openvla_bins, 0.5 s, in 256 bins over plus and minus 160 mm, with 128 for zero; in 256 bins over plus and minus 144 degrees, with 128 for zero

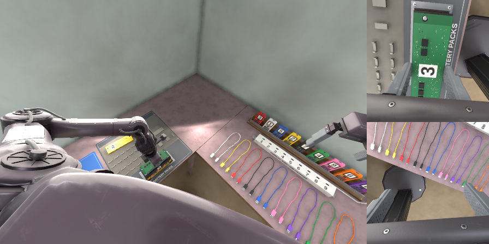R 430 77 378, 0 58 81, 94 28 -20, 110. L -153 205 710, 0 58 82, 67 61 -43, 49. Base. Head 20 54. Camera 1609, 0 -58 -81

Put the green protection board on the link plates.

128 128 128 128 128 128 255 128 130 131 128 128 128 100 128 128 128 128 128
